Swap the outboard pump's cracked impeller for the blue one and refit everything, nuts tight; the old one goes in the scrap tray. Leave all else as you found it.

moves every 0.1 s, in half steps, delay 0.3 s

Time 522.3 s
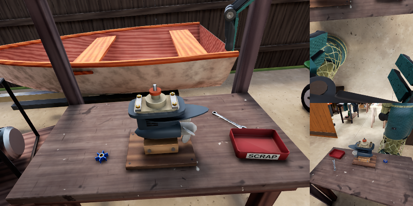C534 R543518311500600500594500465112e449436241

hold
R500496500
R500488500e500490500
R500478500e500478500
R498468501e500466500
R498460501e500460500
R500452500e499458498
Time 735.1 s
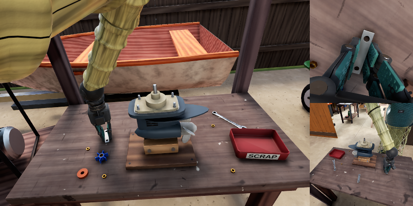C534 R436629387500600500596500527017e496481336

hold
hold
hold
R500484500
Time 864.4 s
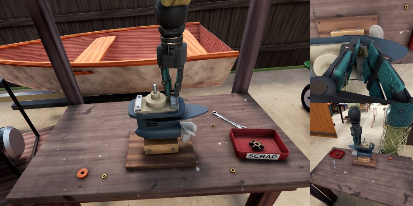C534 R510568373500600500597500477018e531424292

R497504499500438500500
R499504498500468500500
R500504500500490500500
hold
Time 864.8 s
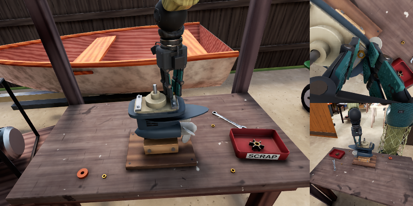C534 R509570372500600500589500545018e542432289

hold
hold
R502506499500502500481
hold
hold
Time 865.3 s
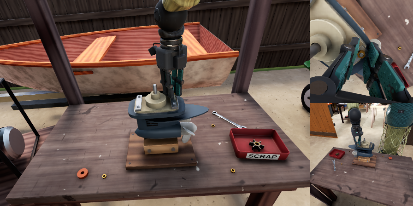C534 R509570372500600500584500554019e545434288

R500504500
R500504500500504500500
R500504500500522500500
R500504500500546500500
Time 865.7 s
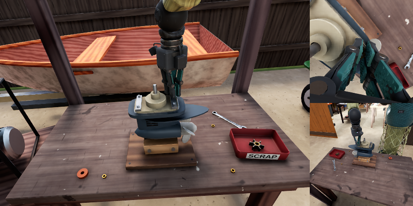C534 R510570372500600500585500553008e545434288

R498504501500570500500e465474515
R498504501499590498500
R500504500499598498500e444464522
R500502500500600500500
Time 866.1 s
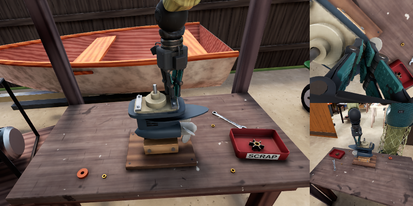C534 R510570372499600500592500539007e543432289

R500502500500600500500
R500502500500600500500e431470524
R498502501500598500500
R498502501500598500500e432476522
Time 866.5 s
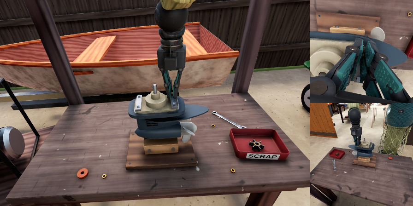C534 R510570372499600500596501472007e532425292

R498502501502598499500e432478522
R498502501501600497500
R498502501499600498500
R498502501500592500500e442490519
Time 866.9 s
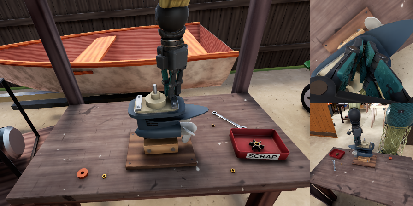C534 R510570372499600500553500415007e518419297

R500502500500558500500
hold
R500502500500504500500
hold
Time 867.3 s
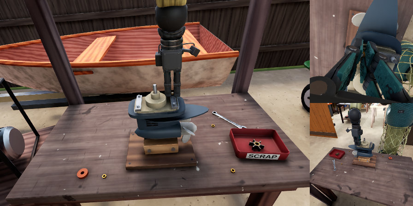C534 R510570372500600500484500401007e503416301

R498502501500504500500
R498502501500516500500
R498502501500532500500
R498502501500552500500
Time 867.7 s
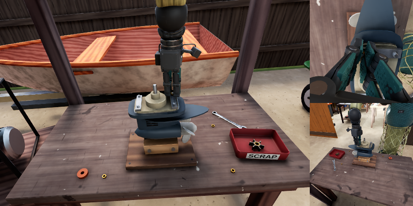C534 R510570372500600500475500403007e502415301

R498502501500562500500
R498502501502542499500
hold
hold
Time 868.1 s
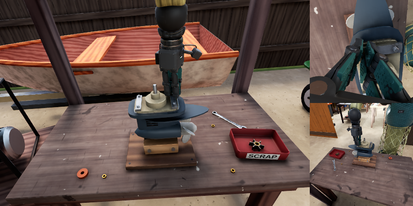C534 R510570372499600500454499411007e497415303

R498502501500516500500
R498502501500536500500e483500507
R498502501502554499500
R498502501502560499500
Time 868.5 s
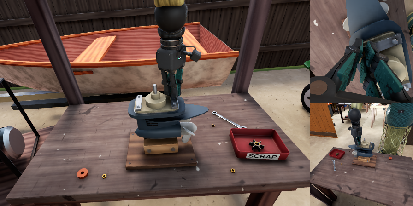C534 R510570372500600500438500421007e492415304

R498502501500542500500
hold
hold
R498502501500516500500
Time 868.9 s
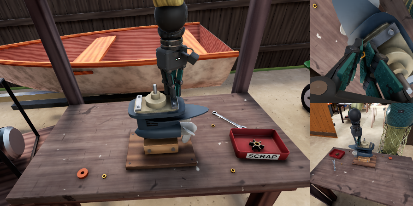C534 R510570372500600500415500447007e486415306

R498502501500536500500
R498502501500554500500
R498502501500568500500e458508512
R498502501500572500500
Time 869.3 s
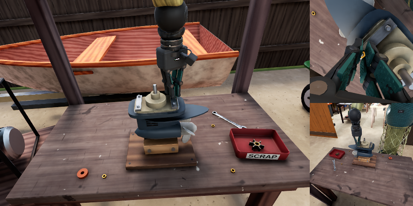C534 R510570372500600500410500457007e484415307

R498502501500570500500
R498502501500546500500
R498502501502516499500
hold
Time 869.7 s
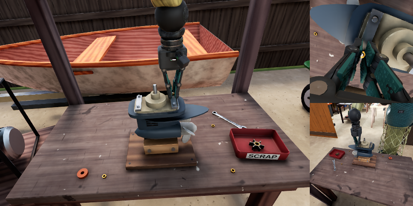C534 R510570372499600500400499501007e476416309

hold
hold
R498500501500496500512
hold
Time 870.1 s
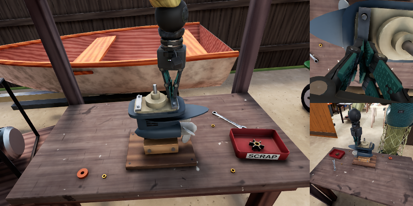C534 R510570372500600500402500521005e471417310

hold
hold
hold
hold
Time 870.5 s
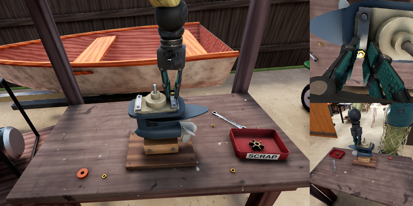C534 R510570372500600500402500520017e471417310

R500488500
R500472500
R500454500
R503446501500496500526
R518444508500476500500e521470472
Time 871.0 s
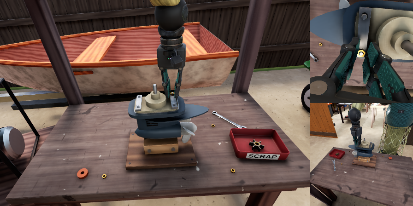C534 R510568372500600500402500520018e471417309

R539450517500452500500e556476473
R570468527500426500500
R591492536500408500500
R595512539500400500500
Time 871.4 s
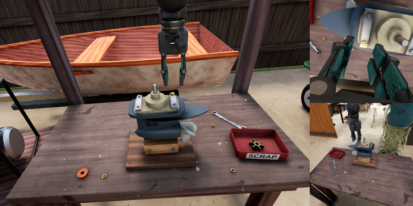C534 R512557374500600500400500507045e471411304

R587524536500398500500e633544492
R577538531500396500500
R570546527503394501500
R558558525503396501500
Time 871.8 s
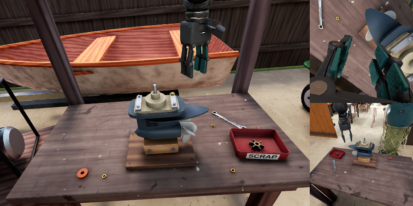C534 R531556382500600500419500442044e494413302

R548566521502394499500
R539570517502396499500e589576499
R534572516502396499500e585580496
R529578511502396499500
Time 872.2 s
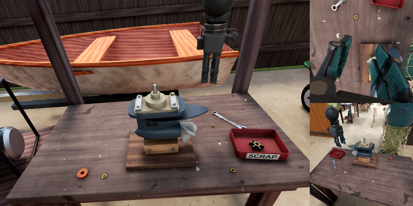C534 R545567388499600500484500401044e520426302

R524582510500394500500
R517584509501396502500
R513588507503396501500e554588498
R512594505502394499500e547594499
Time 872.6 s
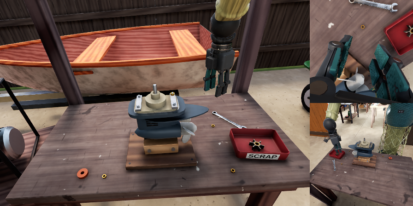C534 R553583391500600500559500419044e538444302

R509600504502396499500
R505602504503404501500
R501598502501414502500
R497578499500436500500
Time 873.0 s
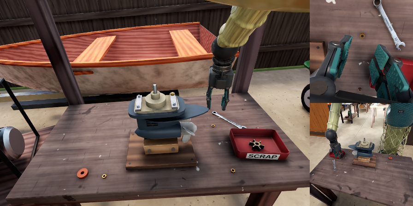C534 R557603393500600499599500486044e549464303

R497552499502460499500
R496524500503480501500
R496506500
hold
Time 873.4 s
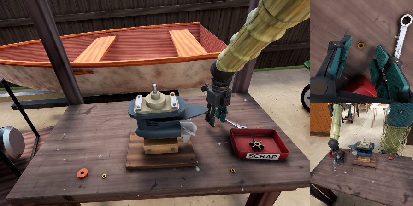C534 R558622393500600499591501541044e553482305

hold
R496502500499500498477
R494506501
R495518503
